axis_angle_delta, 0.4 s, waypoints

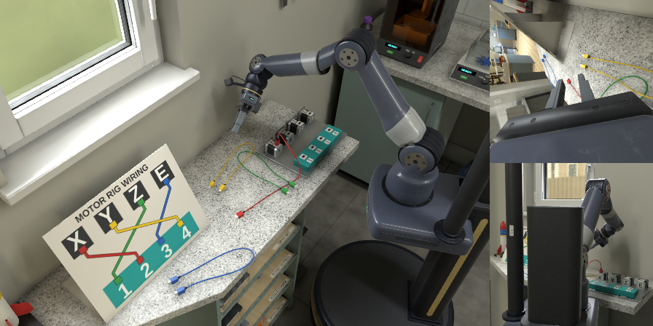R 640 -11 180, 24 73 -64, 32 -68 -65, 28. Base. Camera 340 1107 1180, 16 -69 -71, -97 -23 0

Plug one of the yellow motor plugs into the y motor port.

position: 3.2 4.6 -1.7; rotation: -0.19 -0.71 0.68 30.1
base: 0.0 0.0 0.0
